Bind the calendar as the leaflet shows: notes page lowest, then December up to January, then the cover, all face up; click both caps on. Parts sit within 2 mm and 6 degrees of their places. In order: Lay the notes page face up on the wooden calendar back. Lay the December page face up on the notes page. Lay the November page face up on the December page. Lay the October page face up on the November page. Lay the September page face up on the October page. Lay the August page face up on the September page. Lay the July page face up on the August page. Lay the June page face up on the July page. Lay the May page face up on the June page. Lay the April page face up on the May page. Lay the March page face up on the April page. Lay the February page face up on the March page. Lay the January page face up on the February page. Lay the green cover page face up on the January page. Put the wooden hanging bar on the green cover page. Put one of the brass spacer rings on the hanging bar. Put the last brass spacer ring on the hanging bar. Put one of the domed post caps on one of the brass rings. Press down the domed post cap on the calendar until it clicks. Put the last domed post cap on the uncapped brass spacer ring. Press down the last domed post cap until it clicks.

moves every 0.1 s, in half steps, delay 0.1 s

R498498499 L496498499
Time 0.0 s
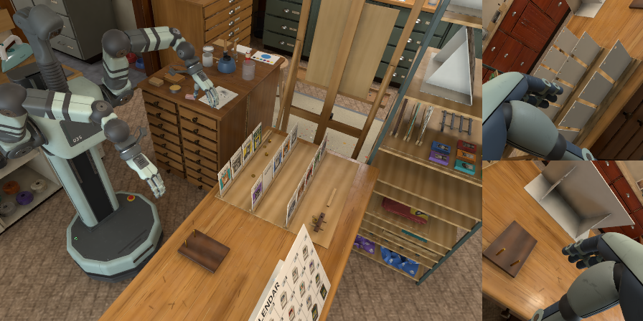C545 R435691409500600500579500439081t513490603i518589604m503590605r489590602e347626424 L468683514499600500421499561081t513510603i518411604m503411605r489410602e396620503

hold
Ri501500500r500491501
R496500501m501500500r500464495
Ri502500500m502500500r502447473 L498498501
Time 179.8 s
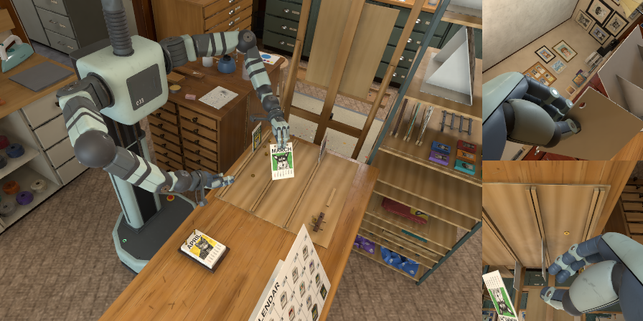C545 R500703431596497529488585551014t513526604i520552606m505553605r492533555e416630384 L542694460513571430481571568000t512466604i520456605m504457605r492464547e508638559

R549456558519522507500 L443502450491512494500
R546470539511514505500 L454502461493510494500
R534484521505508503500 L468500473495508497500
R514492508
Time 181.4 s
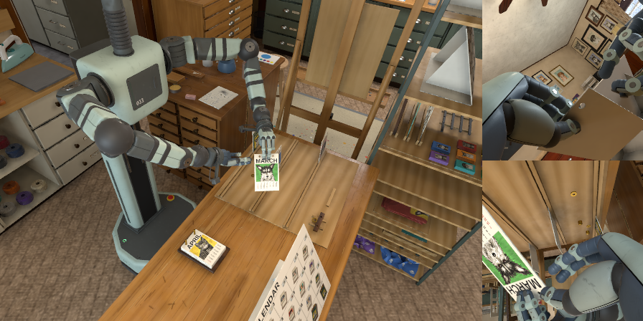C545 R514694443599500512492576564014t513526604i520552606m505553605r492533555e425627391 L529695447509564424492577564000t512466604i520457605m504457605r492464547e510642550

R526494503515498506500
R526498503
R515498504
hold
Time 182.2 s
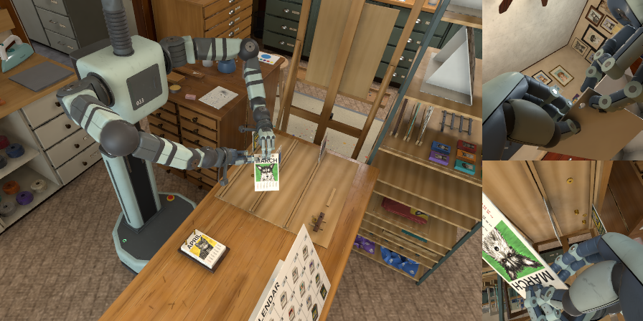C545 R520694444599503514488570571014t513526604i520552606m505553605r492533555e428629393 L529695447509564424492577564000t512466604i520457605m504457605r492464547e510642550

Rt500503500i500496500m500496500
Rt500504500i500494500m500495500
Rt500504500i500494500m500495500
Rt500504500m500494499
Rt500504500i500500499m500494500
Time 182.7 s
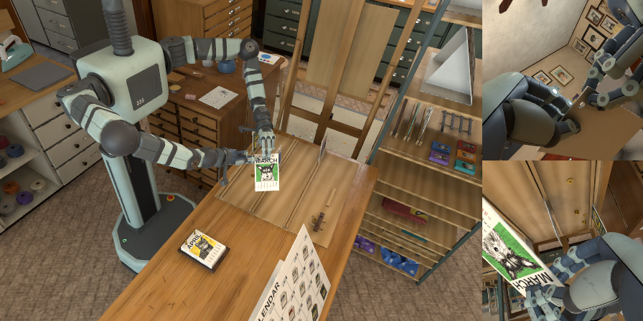C545 R520694444599503514488570571007t513529604i520548606m506549606r492533555e428629393 L529695447509564424492577564000t512466604i520456605m504457605r492464547e510642550

Rt500504500m500499500
Rt500504500
Rt500504500
Rt500505498i500497499m499494498r500501499
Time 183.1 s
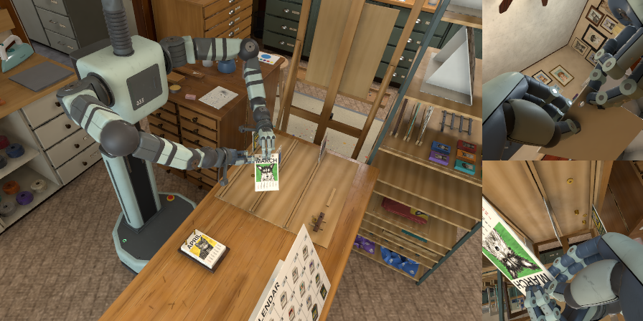C545 R520694444599503514488570571001t513533604i520548605m506547606r492533555e428629393 L529695447509564424492577564000t512466604i520456605m504457605r492464547e510642550

Rt501512495i499493498m499490496r500500498
Rt502517491i498490496m499488494r500500497
Rt502517492i498492497
Rr500500498
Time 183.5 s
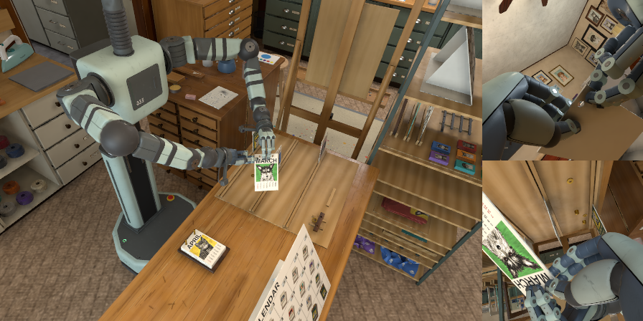C545 R520694444599503514488570571000t513536604i520546605m506545606r492534554e428629393 L529695447509564424492577564000t512466604i520456605m504457605r492464547e510642550

Rr500500498
Rr500500498
hold
Rr500500498
hold
Rr500498500
hold
Rr500498501
hold
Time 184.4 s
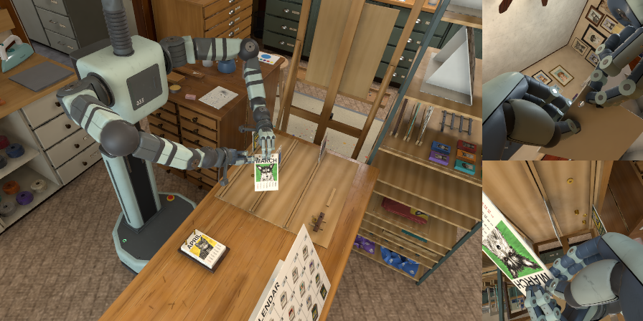C545 R520694444599503514488570571000t513536604i519546605m506545605r492531550e428629393 L529695447509564424492577564000t512466604i520456605m504457605r492464547e510642550

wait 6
R495500497 L494500498t500492498i499504499m500504498
R493502494 L493502496t499500500i500501500m500501500
R490504491 L491504494t500501500i500499500m500499500
R490504491 L490504491
R490504491 L490504491t500501499i500499499m500499499
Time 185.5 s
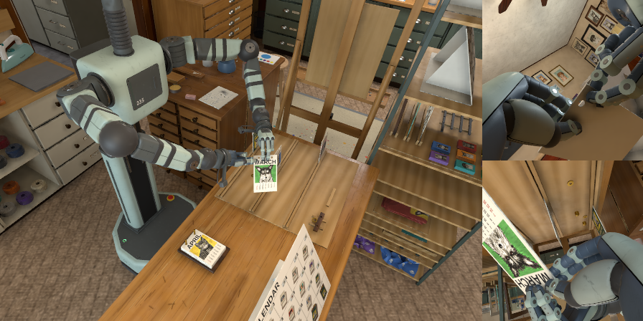C545 R519694443599503514488570571000t513536604i519546605m506545605r492531550e427630392 L528696447509564424492577564000t513468605i521454606m504456606r492464547e510643550

R488506491 L489500495m500499499
R488512484501498498500 L493490511500498500500t500505500i500496500m499495500
R482520475499496498500 L501482527502496501500t500508500i500491500m500489500r500501504
R465530454489488493500 L521482545510488503500t500511500i500486499m501488500r500501505
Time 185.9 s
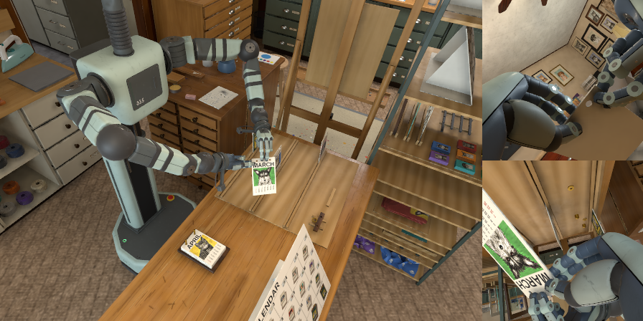C545 R517697440599502515488570571000t513536604i519546605m506544605r492531550e425631391 L527695447510565424491576564007t512470604i521450605m503452605r492464547e510643549

R448538437482480489500 L543488557517480505500t500512500i499487500m501488500r500500505
R441544427478476488500 L555494558521474506500i499493500m501492500r500501505e485474548
R439544426476472488500 L560500557521472506500
R440542429475472485500 L560500555521472506500r500501503
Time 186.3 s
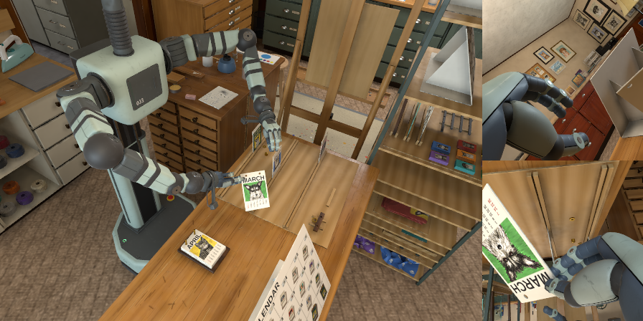C545 R507705427596498529484579559000t513536604i519546605m506544605r492531550e419634385 L537694459518574435479568570032t512483604i520438605m505439605r492466553e507636560

R443542427475472485500 L562500555521472506500
R441542427477474486500 L562500555521472506500
R440540429477474486500 L560500555521472506500
R440542429477472486500 L562500555523472508500
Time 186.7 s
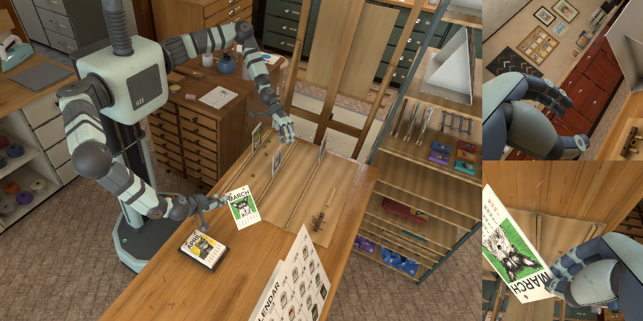C545 R494714412588495548483590540000t513536604i519546605m506544605r492531550e412637381 L551695471526583451461555574033t512484604i520438605m505438605r492466555e504631566

R442540429477472486500 L562500555521472508500
R441542427474474487500 L564506556521472506500
R443540427474474487500 L563514558521474506500
R444540430477474486500 L565522558521474506500
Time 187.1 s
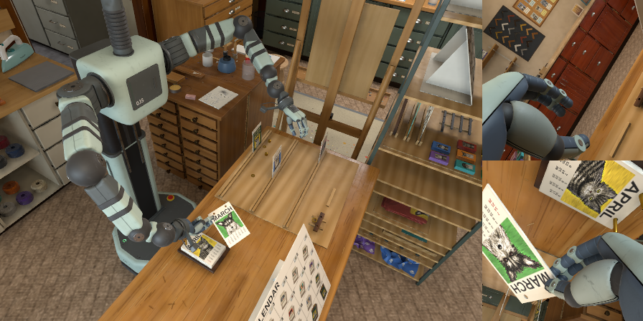C545 R482723397576497565486597520000t513536604i519546605m506544605r492531550e408643379 L565696484529591471444541572034t512484604i520438605m505438605r492466555e503626567

R442540431477472486500 L569528561521474506500e511502474
R442540431477472486500 L569532561519476505500
R443540431477472486500 L569532561519476505500
R447544434477474486500 L569534561519476505500
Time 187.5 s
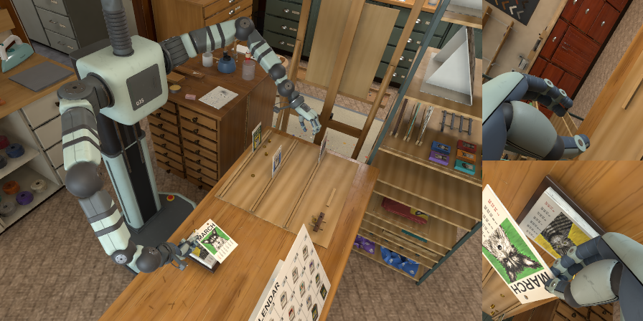C545 R470733382560503580495600500000t513536604i519546605m506544605r492531550e404653379 L580703498529595490430528565034t512484604i520438605m505438605r492466555e505626563

R452544440478478488500 L569532559519476505500
R466542462486486492500 L569532559519474505500
R485534486 L567534559519476505500
R496518499 L559542553515478504500
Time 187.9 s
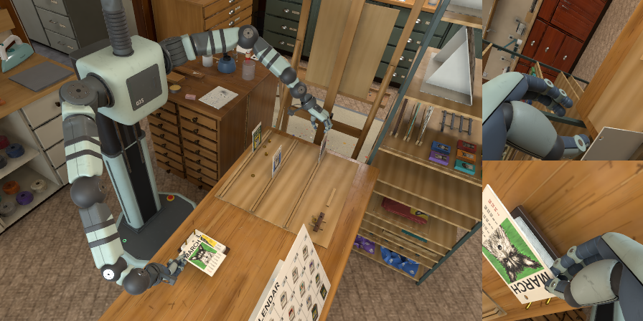C545 R461742372549509586503599488000t513536604i519546605m506544605r492531550e400671383 L595711511524597508418516554034t512484604i520438605m505438605r492466555e509630552

L549546544514482504500
L526542526508490500500
L506534508
L498518501
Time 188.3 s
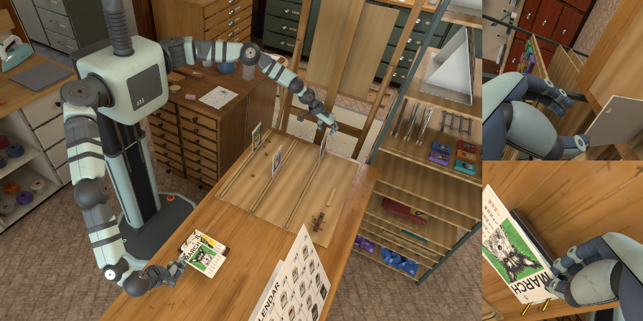C545 R461744372550509586503599488000t513536604i519546605m506544605r492531550e400674385 L603720519521596518412510547034t512484604i520438605m505438605r492466555e511642540

hold
hold
hold
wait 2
R498496506 L495496503
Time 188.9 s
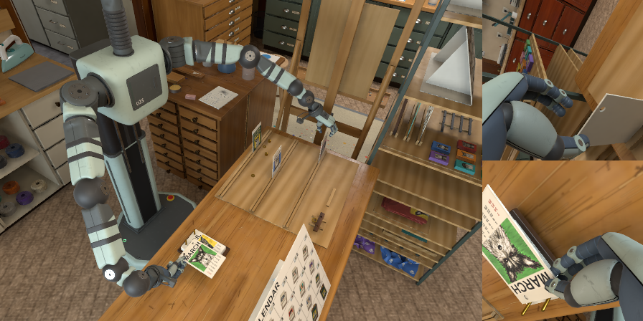C545 R461744371550509586503599488000t513536604i519546605m506544605r492531550e400674385 L603722519521596518412511547034t512484604i520438605m505438605r492466555e511644539

R498496508e501506504
L495496503
hold
hold
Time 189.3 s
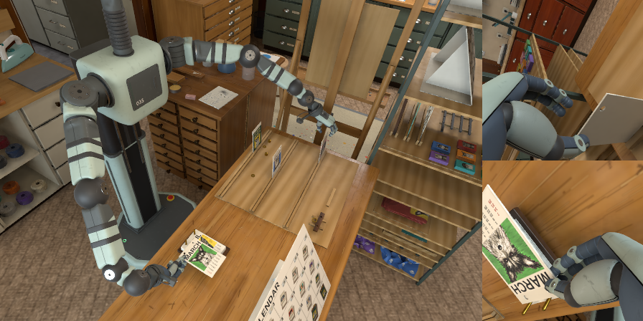C545 R461744372550509586503599488000t513536604i519546605m506544605r492531550e400674385 L603722519521596518412511547034t512484604i520438605m505438605r492466555e511644540

hold
R498494516496500499500 L498510501t500497500i500502500m501503500
R498490531493500496500 L500522500t500495500i500504500m501505500
R498486539491502496500e522428479 L500530500499502502500m500505500
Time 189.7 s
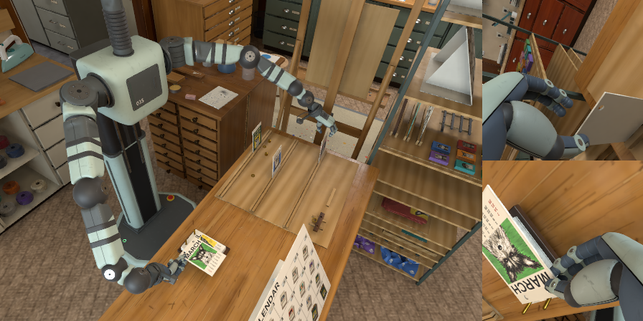C545 R461743374550511586503599486000t513536604i519546605m506544605r492531550e400673384 L603723519521596519412510547031t512482604i520439605m505439605r492466555e511645539

R497484545489502495500e538412483 L501530498t500496500i500503500m500505500
R491490543490502497500e534426490 L500526500500500500500t500497500i500503500m500505500
R489496543e529454501 L498518499t500497500i500503500m500505500
R491500535e518480503 L496506501t500497500i500503500m500505500
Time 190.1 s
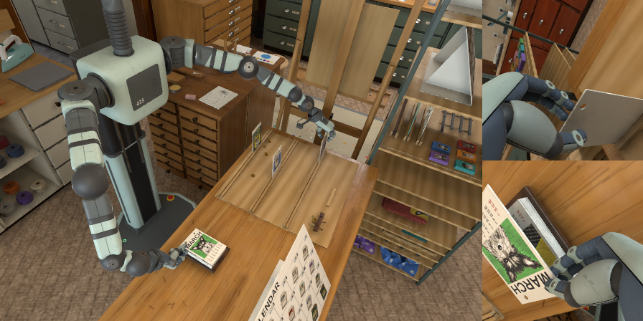C545 R461742383551515584506598479000t513536604i519546605m506544605r492531550e406656380 L604730519520596518412510547021t513478604i520443605m505446605r492466555e510653535

R494500523 Lt500497500i500503500m500505500
R495504511 Lt500497500i500503500m500505500
R499504504 Lt500497501i500503501m500505500
R499504502 Lt500497501i500503501m500505500
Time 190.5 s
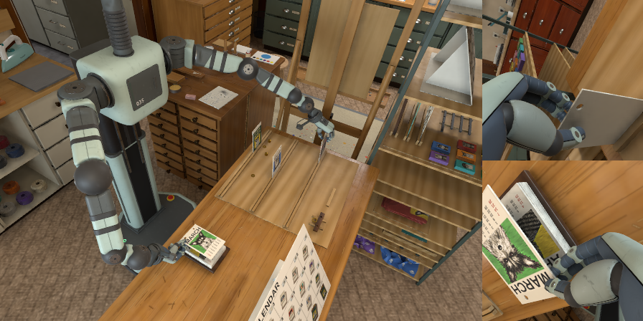C545 R460742386551515585505598479000t513536604i519546605m506544605r492531550e409653381 L604730518521596518412510547013t513474604i520447605m505452605r492466555e510655535

R498502501 Lt500496500i500504500m500505500
R497504503 Lt500494500i500506500m500504500
R497506503 Lt500493500i500506500
R498508501 Li500506500
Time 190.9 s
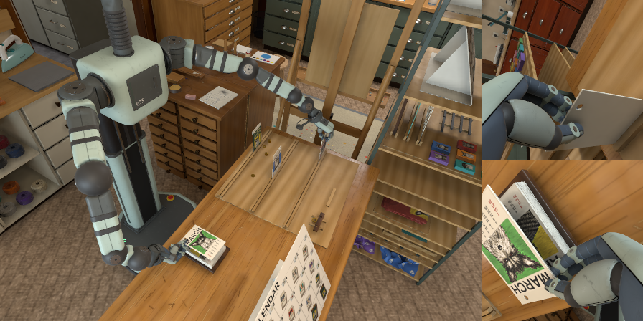C545 R460743387551515585505598479000t513536604i519546605m506544605r492531550e409654381 L604730518521596518412510547003t513470605i520452606m506457606r492466555e510655535

R498508501 Lt500497499i500503499m500502499
R498510501 Lt501492497i499503498m499506497r500500499
R498510501 Lt501487494i499504497m499508495r500500497
R498510501 Lt502484493i499506497m499510494
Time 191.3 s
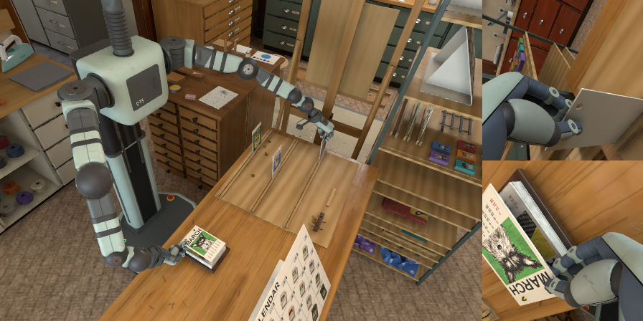C545 R460746387551515585506598480000t514536604i519546605m506544605r492531550e408657381 L604730518521596518412510547000t513468605i519456605m505457606r492466555e510655535

R498508501 Li499505498
Lm498509495r500500498
Lt501485494r500500498
Lr500500498
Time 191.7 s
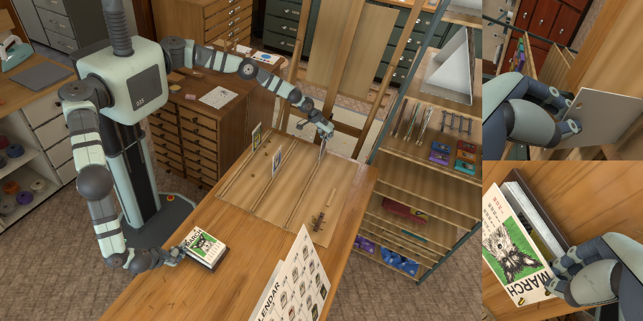C545 R460747387551515585505598480000t514536604i519546605m506544605r492531550e408659382 L604731518521596518412510547000t513467604i519457604m507458605r492466552e510655535

hold
Lr500500498
hold
hold
R498498499 Li499504499m497510495r500499498
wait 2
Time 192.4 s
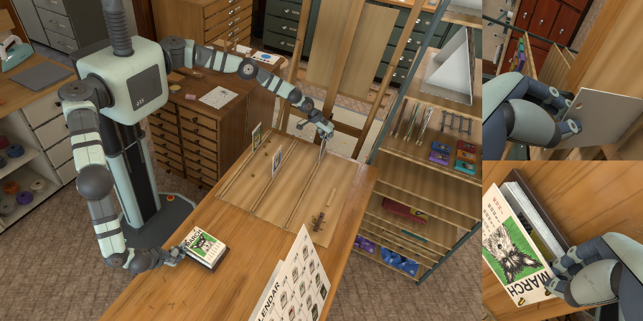C545 R460747386551515585505598479000t514536604i519546605m506544605r492531550e408659381 L605730518521596518412510547000t513467604i519457604m506457605r492466549e510655535

hold
Rt500509497i499496499m499495498 L493484502r500499499
Rt500499500i500499500m500499500 L491470504
Ri500501500m500501500 L485456500497504497500
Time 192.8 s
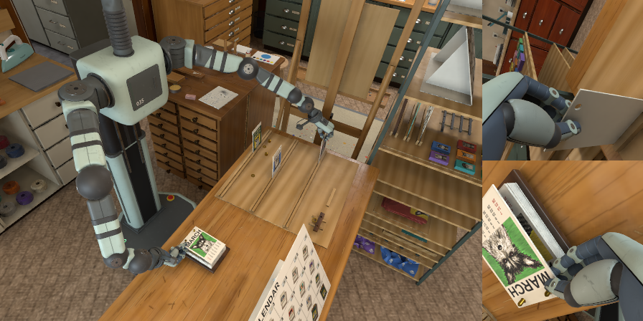C545 R460747386551515585505598479000t514536604i519547605m506544605r492531550e408659382 L604730518521596518412510547000t512467604i519457605m503458606r492465547e510653535

L476452496495508495500
R497496503t500500499m500501499 L466454489489514493500
R498496501i500501500m500502500 L458460481486520492500
R499494498t500495500i500505500m500506500 L456466478484522490500e488470561
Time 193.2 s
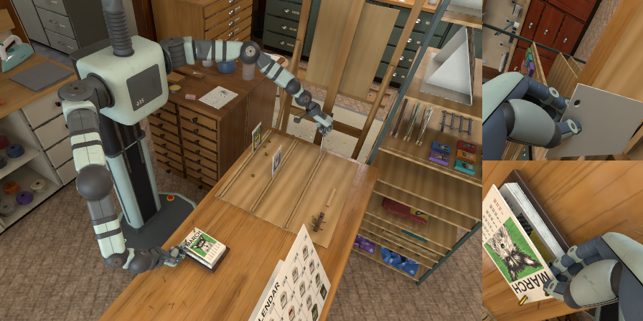C545 R460747386551515585505598480001t514533604i519548605m506545605r492531550e408659381 L600721517525596513416515552000t513467604i519456605m503459605r492464547e511640545

R498494493t499493501i500506500m500509500r500501503 L456470478484522490500e486486560
R497492487m500507500 L456470478484522490500e487490550
R497492481m500503500r500502503 L456470478482522489500
R497484472r500502503 L456468478482522489500t500485494i499506497m501507495
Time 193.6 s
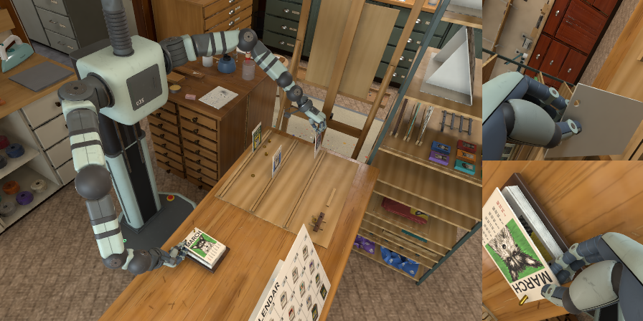C545 R460746385551515585505598480013t513528604i519554605m506553605r492532553e407659381 L592714511533594497427527562000t513467604i519456605m503459605r492464547e508635558

R497478472502502501500 L456470478484522490500
R514468504510510503500i500499500 L455470476484522490500
R533460540517520506500 L452472471484522490500
R543454563520524509500i501498500 L448478462484520490500
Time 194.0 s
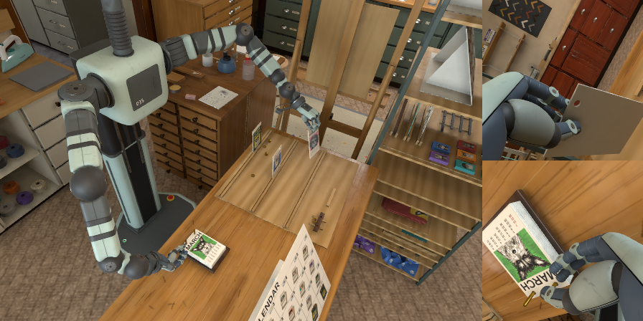C545 R461742381554513583504598482015t513526604i519554605m506553605r492534555e405658380 L583708506539590480440541569000t512467604i519456605m502459604r492464547e504633567

R546450568522526510500 L445482450486520492500
R548450568524526510500 L442486446487516493500
R548450568524526510500 L439486441489516493500
R546450568524526510500e528456513 L438488438489514493500
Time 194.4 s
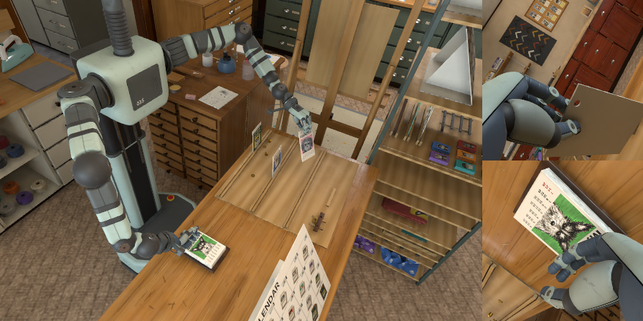C545 R472732394568504573495600499014t513526604i520552605m506553605r492534555e411645381 L572704495541585466453552571000t512467604i519456605m502459604r492464547e503634570

R546448568524528510500e522458512 L440488439489514493500m502508496
R547450566524526510500e518462511 L441488441489514493500e505512487
R547450566524526510500 L441488441489516493500e508512484
R546450568524526510500 L440490443489516493500t499485494m503509495
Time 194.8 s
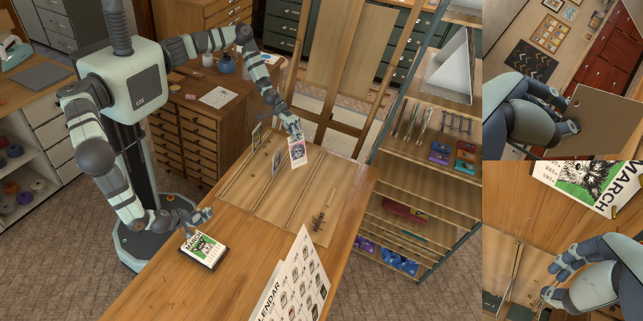C545 R482721408581498559489598518014t513526604i520552605m506553605r492534555e415635383 L560701482541579456463559572000t512467604i519456605m502459605r492464547e504635568

R546448568522526510500 L441488441489514493500
R548448568523526508500 L440488439489514493500
R548450568525526509500 L441488441489514493500
R548448568524528510500 L441488441487516493500
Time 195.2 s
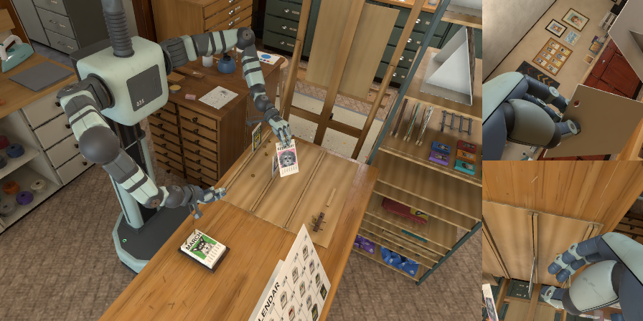C545 R493710422591496542487592537014t513526604i520552605m506553605r492534555e418628386 L548699469540574445474566570000t512467604i519456605m502459605r492464547e506637563

R547448566524526510500 L441488441487516493500
R548446568524526510500 L441488441489514493500
R551450567522526510500 L443488442489514493500
R548462552517520506500 L451490450491512494500
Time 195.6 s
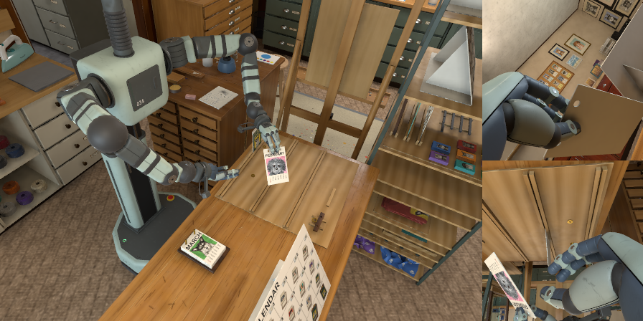C545 R504699436597498522489582556014t513526604i520552605m506553605r492534555e423623391 L536696456537567435485573567000t512467604i519456605m502459605r492464547e509639555

R543476532511512505500 L462492463493508494500t499485494i498507497
R527488515 L476494479
L491498494498502499500
hold
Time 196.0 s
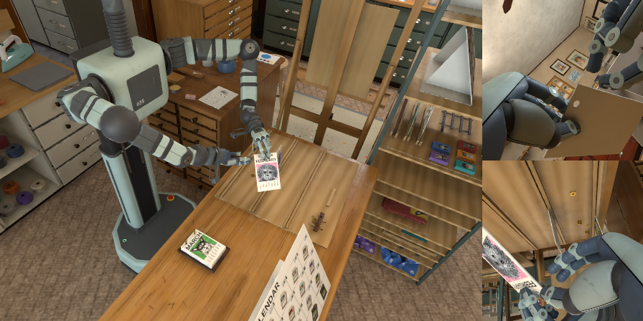C545 R514694444599500512492577564014t513526604i520552605m506553605r492534555e429621397 L528695447535562430492576564000t511467604i519456605m502459605r492464547e510642548

hold
L496498501
hold
R497500497
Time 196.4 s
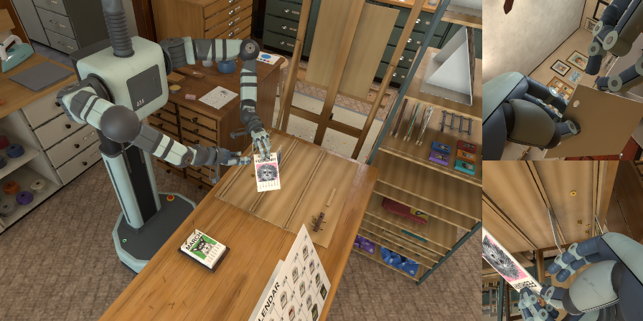C545 R513694444599500513492577564014t513526604i520552605m506553605r492534555e429621397 L528695447535562430492577563000t511467604i518456605m502459605r492464547e510642548

hold
R497500497
Lt498485494
hold
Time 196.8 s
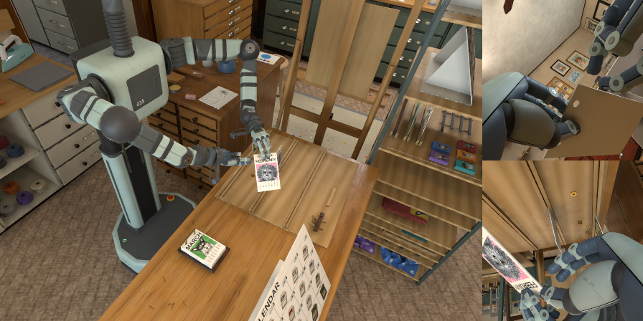C545 R513694443599500513492577564014t513526604i520552605m506553605r492534555e428621397 L528695447535562430492577564000t511467604i518456605m502459605r492464547e510642548

hold
R503494497501492504500e505492505
R508490492503482511500 Le499506502
R515488491504476516500
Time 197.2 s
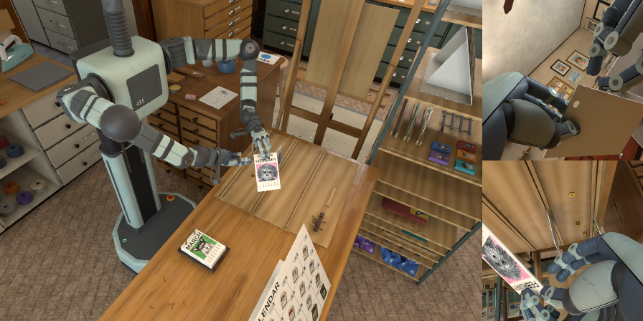C545 R514693443599502517487576564014t513526604i520552605m506553605r492534555e429621397 L528695447535562430492577563000t511467604i518456605m502459605r492464547e510642548

R517492492504478516500
R519494499502486509500
R519498505
R511500505
